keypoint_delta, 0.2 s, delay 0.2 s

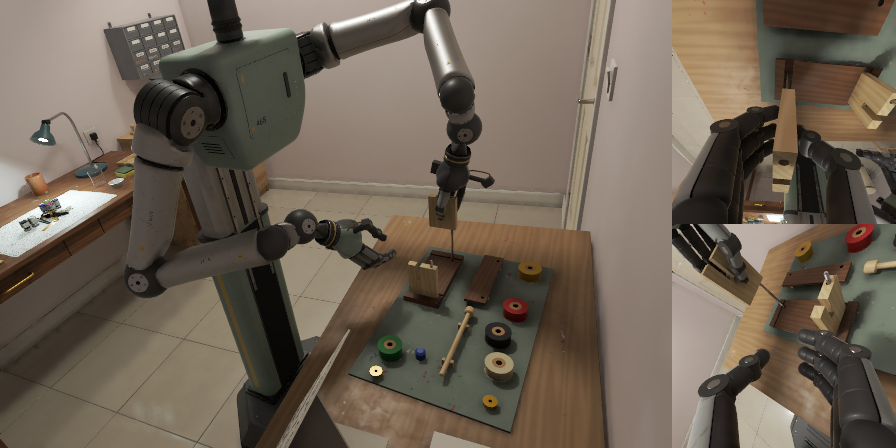R 24 621 918, 74 57 35, 1 51 -86, 32, tips 0 -26 145, 23 24 147, 0 24 147, -23 24 147. L 191 592 1000, -19 97 14, -50 3 -86, 11, tips 0 16 144, 23 -12 146, 0 -12 146, -23 -12 146. Base. Camera 762, -7 51 86, 99 15 0

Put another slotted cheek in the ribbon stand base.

R500500500500498504500503496t500500500i500500500m500500500r500500500 L500511499506500511495501492t500486494i500508497m500508497r500508497 B500500500
